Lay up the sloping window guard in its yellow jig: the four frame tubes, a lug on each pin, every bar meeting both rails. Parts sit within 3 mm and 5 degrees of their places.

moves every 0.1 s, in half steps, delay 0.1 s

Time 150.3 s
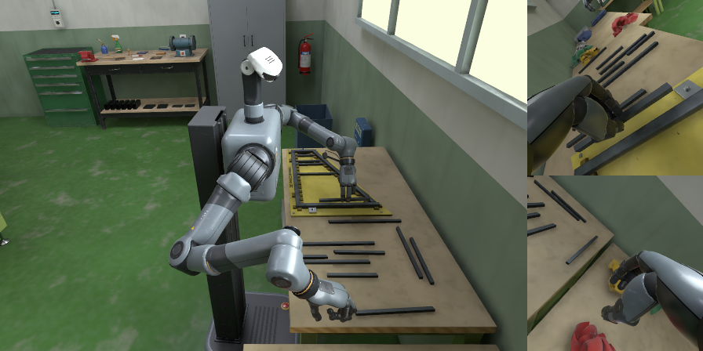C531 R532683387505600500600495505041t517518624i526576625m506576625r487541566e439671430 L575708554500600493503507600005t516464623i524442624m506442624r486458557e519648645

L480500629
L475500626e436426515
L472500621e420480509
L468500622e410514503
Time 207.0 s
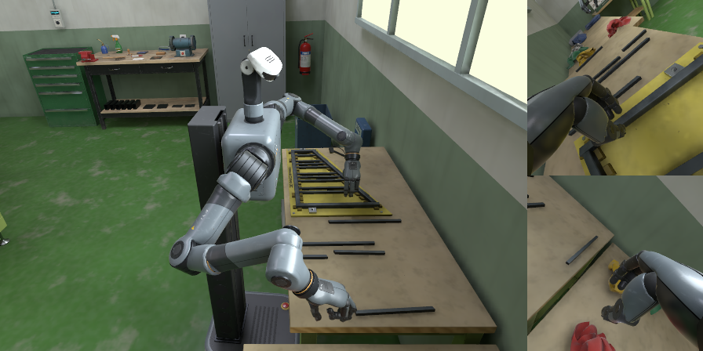C531 R532683387505600500600495505041t517518624i526576625m506576625r487541566e439672430 L585709556497600494511506599018t517471623i525436624m506436625r487460566e530642643

L567500402499506498500e585560432
L568500404499506498500e583544424
L568498404499506498500
L568498404499506498500
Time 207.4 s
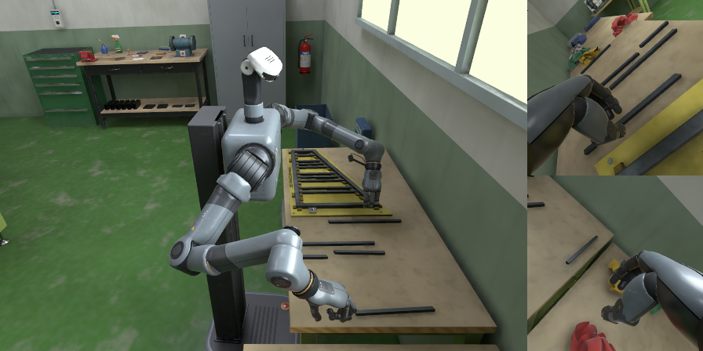C531 R532683387505600500600495505041t517518624i526576625m506576625r487541566e439672430 L600709534497600494516506599018t517471623i525436624m506436625r487460566e549653626

L568500404499506498500
L568500404499506498500
L570500403499506498500
L565502408499506498500
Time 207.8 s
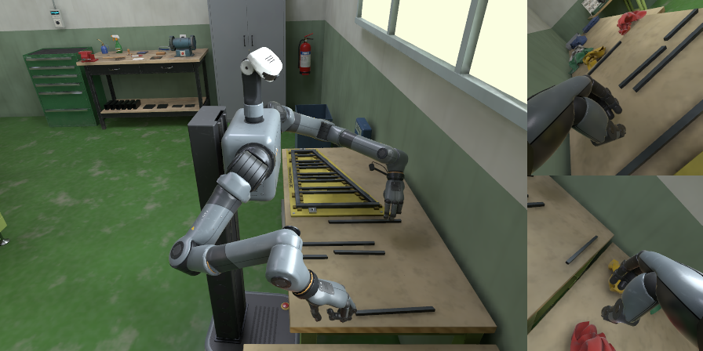C531 R532683387505600500600495505041t517518624i526576625m506576625r487541566e439672430 L615709513497600495521506598018t517471623i525436624m506436625r487460566e563656602

L557504419498504499500
L544504439498502499500
L530504463499502498500
L516504483
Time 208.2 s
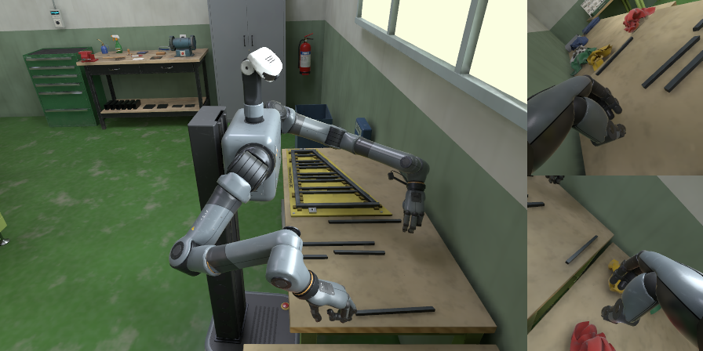C531 R532683387505600500600495505041t517518624i526576625m506576625r487541566e439672430 L624709499497600495524506597018t517471623i525436624m506436625r487460566e569653583

hold
hold
hold
hold
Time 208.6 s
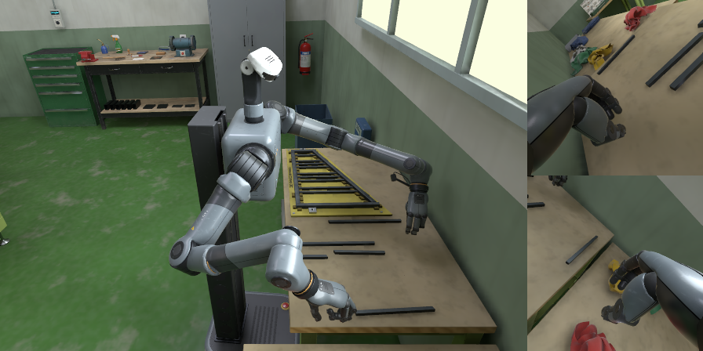C531 R532683387505600500600495505041t517518624i526576625m506576625r487541566e439672430 L625710499498600495524506597018t517471623i525436624m506436625r487460566e569653582

hold
B496500504
B484500514
B469499529
R491496504 L493494504 B456498544
